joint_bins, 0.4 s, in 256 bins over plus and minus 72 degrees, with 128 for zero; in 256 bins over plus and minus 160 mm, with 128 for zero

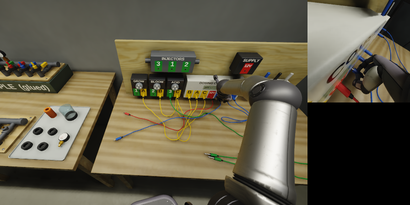R joints 121 40 -1 66 110 34 -56, 555 -516 53, 41 9 -91, -17 -97 -17, 1, tips 11 29 89, 15 47 92, 6 38 53, -8 37 47. Torso joints 712. Base. Head -12 48. Camera 122 -17 604, 66 -14 -74, -21 -98 0

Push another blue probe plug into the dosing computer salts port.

129 127 128 129 127 128 130 0 128 130 126 129 127 127 128 128 128 128 128 128 128 128 128 128 128 128
